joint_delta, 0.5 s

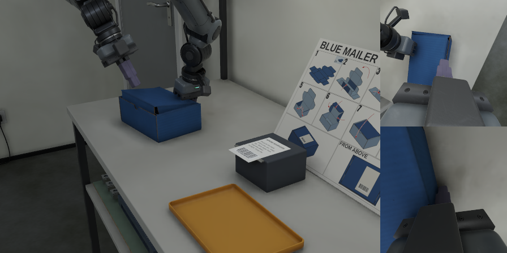R joints 49 -5 -95 35 -48 -9 26, 441 54 19, -4 24 -97, 99 13 -1, 0. L joints 21 43 -80 119 -20 -53 21, 276 40 153, 29 -38 -88, -96 -13 -26, 0. Torso joints 600. Base. Camera -127 -1113 511, 41 83 -38, 89 -46 -4

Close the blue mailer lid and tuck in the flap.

R495507500510512498498500 L511495496414524584472500 B500500500
